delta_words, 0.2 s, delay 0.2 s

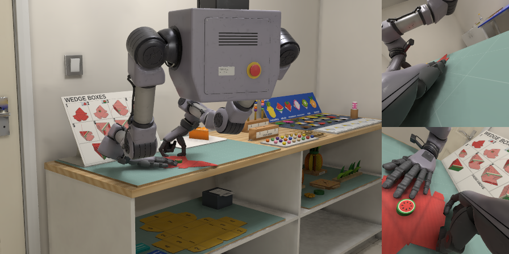R -75 485 2090, 0 100 0, -100 0 -4, 21, tips 15 21 108, 23 72 110, 5 43 74, -11 40 66, -27 38 59. L -139 538 1930, 38 92 11, -86 39 -33, 30, tips 56 -104 74, 30 -143 97, 5 -154 101, -20 -145 97, -44 -122 86. Base. Camera 1297, 0 17 99, 100 0 0

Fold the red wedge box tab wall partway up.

R right 1 up 7 near 9 tipnear 3 open 1t500500501i500499500m500500500r500500500l500500500 L left 3 down 7 near 4 tipnear 2 ccw 1 tipleft 2 close 15i499502503m500508509r501508509l500498498 B500500500
